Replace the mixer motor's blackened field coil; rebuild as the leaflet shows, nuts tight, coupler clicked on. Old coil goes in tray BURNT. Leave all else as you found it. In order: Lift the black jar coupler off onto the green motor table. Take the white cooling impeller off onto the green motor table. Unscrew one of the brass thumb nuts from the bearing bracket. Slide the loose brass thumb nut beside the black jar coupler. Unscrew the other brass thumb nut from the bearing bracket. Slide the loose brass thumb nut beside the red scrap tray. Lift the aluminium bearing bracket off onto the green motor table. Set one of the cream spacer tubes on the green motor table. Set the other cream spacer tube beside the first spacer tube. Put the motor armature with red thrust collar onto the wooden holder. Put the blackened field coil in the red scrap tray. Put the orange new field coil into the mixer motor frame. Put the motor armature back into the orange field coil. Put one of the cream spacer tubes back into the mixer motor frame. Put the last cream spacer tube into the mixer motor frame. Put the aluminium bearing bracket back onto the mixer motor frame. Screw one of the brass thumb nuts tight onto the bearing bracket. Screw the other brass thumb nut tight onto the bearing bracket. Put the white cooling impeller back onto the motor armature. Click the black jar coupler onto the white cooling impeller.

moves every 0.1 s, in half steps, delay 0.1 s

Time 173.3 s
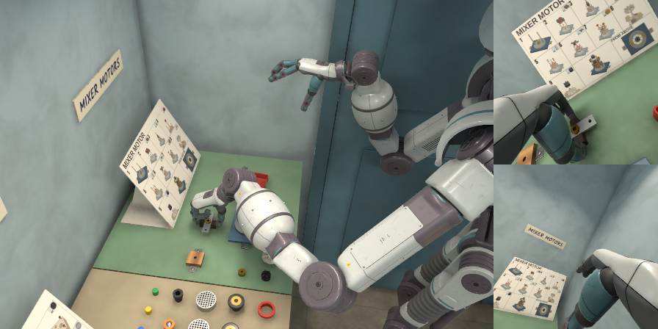C539 R537684572443582510425444536119t521486652i530630654m506630654e643753576 L470783519500600500599500485033t521480653i522407654m509446584e553730413

L508448500
L516422501
L532404499m500499498
L547400497e487474480
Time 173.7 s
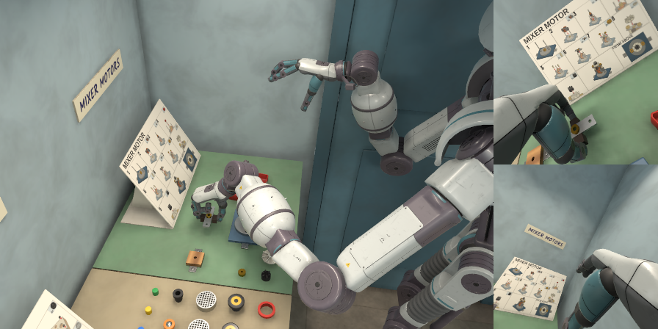C539 R537684572443581510426444535119t521486652i530630654m506630654e643753576 L472772519500600500599500486033t522480653i522407654m509446580e552727411

L559402497e488474478
L570408497
L580418496499502498500
L588426497
